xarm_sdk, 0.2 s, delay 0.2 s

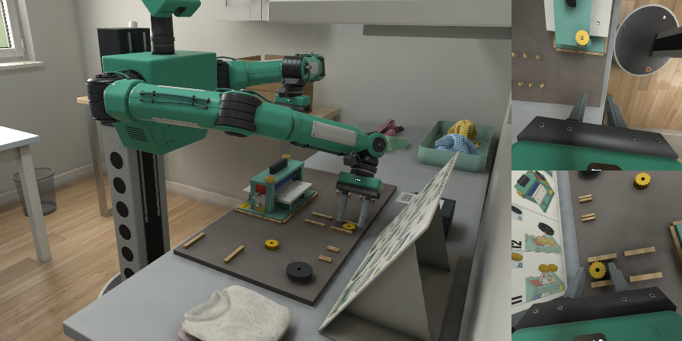R 726 -53 42, -1 -50 -87, -100 1 0, 45. L 422 198 185, -1 0 -100, -100 8 1, 36. Base. Camera 998 -1008 546, -48 80 -36, 86 51 1
right.set_servo_cartesian([725.6, -52.9, 41.8, 179.8, -29.8, -90.4])
right.set_gripper_position(349)
left.set_servo_cartesian([422.3, 197.8, 184.9, 179.7, -0.2, -94.8])
left.set_gripper_position(279)
base.move(0.0, 0.0, 0.0)

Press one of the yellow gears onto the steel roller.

right.set_servo_cartesian([725.4, -53.1, 30.9, 179.8, -29.8, -90.5])
left.set_servo_cartesian([422.3, 197.9, 184.8, 179.7, -0.2, -94.8])
